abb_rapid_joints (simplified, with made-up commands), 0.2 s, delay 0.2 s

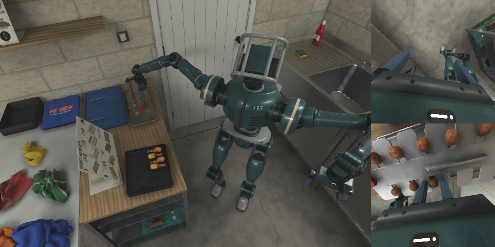R joints 59 116 -100 55 -55 69 -29, 32 -787 977, 1 0 -100, -65 -76 -1, 30. L joints -1 111 16 110 115 -95 24, 352 411 1171, 0 0 -100, 0 -100 0, 110. Torso joints 449. Base. Camera 924 185 1998, -56 -38 -73, -51 86 -6
T_ROB_R: MoveAbsJ [59.4,116.1,-100.1,54.6,-54.8,68.8,-28.9], v10, fine, tool0;
T_ROB_R: g_MoveTo 30.4;
T_ROB_L: MoveAbsJ [-1.5,111.4,15.9,109.6,115.0,-95.5,24.1], v10, fine, tool0;
T_ROB_L: g_MoveTo 110.0;
Set_torso [449.1];
Set_base [0.0,0.0,0.0];

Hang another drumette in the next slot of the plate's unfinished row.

T_ROB_R: MoveAbsJ [58.6,117.4,-98.9,55.9,-55.1,69.1,-28.6], v30, fine, tool0;
T_ROB_R: g_MoveTo 31.2;
T_ROB_L: MoveAbsJ [-1.4,111.3,15.9,109.5,115.0,-95.5,24.1], v10, fine, tool0;
Set_base [0.2,0.0,0.0];
